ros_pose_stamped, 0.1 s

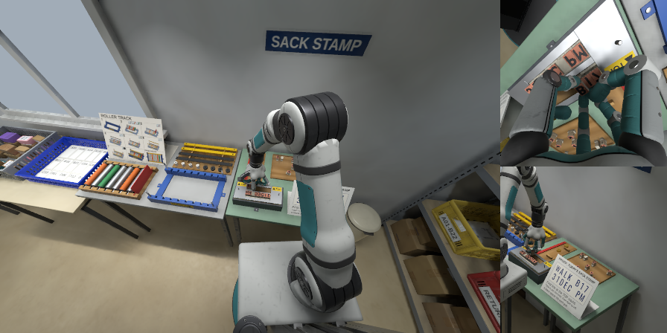R 498 143 98, -11 2 -99, 97 -21 -11, 16, tips 0 -23 146, 26 -9 109, 6 11 146, -8 11 146, -26 -8 108. Base. Camera 19 185 851, 62 -2 -78, -3 -100 0
pose: {position: {x: 0.4980, y: 0.1431, z: 0.0981}, orientation: {x: -0.778, y: -0.626, z: 0.036, w: 0.041}}
gripper: {position: 0.0164}
thumb: {thumb_x: 0.0000, thumb_y: -0.0226, thumb_z: 0.1459}
index: {index_x: 0.0259, index_y: -0.0085, index_z: 0.1086}
middle: {middle_x: 0.0065, middle_y: 0.0107, middle_z: 0.1465}
ring: {ring_x: -0.0079, ring_y: 0.0109, ring_z: 0.1465}
little: {little_x: -0.0257, little_y: -0.0079, little_z: 0.1085}
base: {forward: 0.0000, left: 0.0000, turn_left: 0.000}

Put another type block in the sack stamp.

pose: {position: {x: 0.4958, y: 0.1450, z: 0.0951}, orientation: {x: -0.779, y: -0.627, z: 0.010, w: 0.012}}
gripper: {position: 0.0008}
thumb: {thumb_x: 0.0000, thumb_y: -0.0132, thumb_z: 0.1413}
index: {index_x: 0.0260, index_y: -0.0086, index_z: 0.1088}
middle: {middle_x: 0.0024, middle_y: 0.0036, middle_z: 0.1426}
ring: {ring_x: -0.0040, ring_y: 0.0047, ring_z: 0.1426}
little: {little_x: -0.0258, little_y: -0.0079, little_z: 0.1084}
base: {forward: -0.0001, left: 0.0001, turn_left: 0.000}
